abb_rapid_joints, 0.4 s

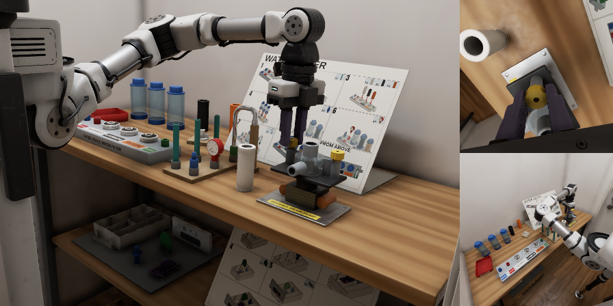R joints -14 111 81 100 67 95 18, 610 -311 127, 0 1 -100, 96 -29 0, 24. Torso joints 549. Base. Camera -128 -758 365, 73 61 -31, 65 -76 5
MoveAbsJ [-13.6,111.3,80.7,99.8,67.2,95.3,17.9], vmax, fine, tool0;
g_MoveTo 24.3;
Set_torso [549.2];
Set_base [0.0,0.0,0.0];

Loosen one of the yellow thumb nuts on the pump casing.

MoveAbsJ [-13.7,111.7,81.0,100.0,67.1,94.8,-35.5], vmax, fine, tool0;
g_MoveTo 14.2;
Set_torso [550.0];
Set_base [0.0,-0.1,0.0];
